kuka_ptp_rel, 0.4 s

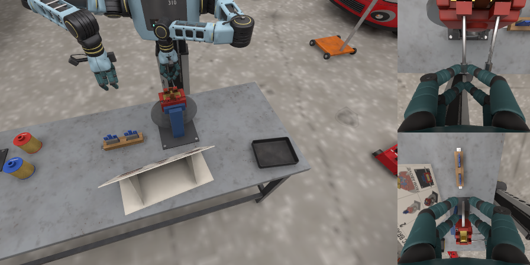R joints 126 51 -115 104 -68 88 39, 463 -225 376, 0 0 -100, -99 -16 0, 18, tips 19 -17 131, 19 17 131, -19 17 131, -19 -17 131. L joints 89 18 -92 125 -96 91 27, 299 -3 262, 9 2 -100, 18 -98 0, 6, tips 19 12 130, 19 -11 130, -19 -4 131, -19 7 130. Torso joints 765. Base. Camera 1059 50 883, -55 6 -83, 10 99 1

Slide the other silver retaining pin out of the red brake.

R: GRIP(17.4)
L: PTP_REL {A1 0.09, A2 -0.15, A3 -0.68, A4 0.89, A5 -1.59, A6 -0.13, A7 1.13}
L: GRIP(0.0)
